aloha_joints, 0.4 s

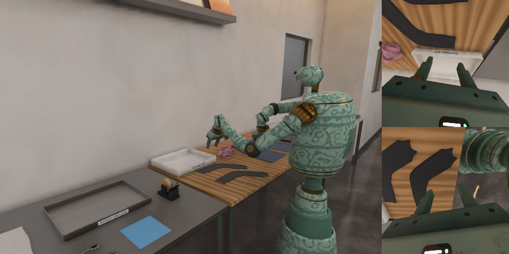R joints 85 3 -95 104 113 -105 35, 325 60 208, 0 0 -100, -98 -18 0, 60. L joints 45 16 -15 85 70 -119 37, 600 229 219, 38 -17 -91, 35 94 -3, 60. Torso joints 409. Base. Camera -251 1557 706, 60 -77 -22, -79 -61 -1
[0.789, 0.278, -0.260, 1.487, 1.217, -2.081, 0.643, 0.54, 1.481, 0.049, -1.658, 1.812, 1.969, -1.834, 0.602, 0.54, 0.409, 0.000, 0.000, 0.000]

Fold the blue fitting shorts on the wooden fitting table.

[0.803, 0.306, -0.276, 1.544, 1.266, -2.115, 0.698, 0.54, 1.555, 0.042, -1.688, 1.847, 1.983, -1.788, 0.624, 0.54, 0.368, 0.000, 0.000, 0.000]
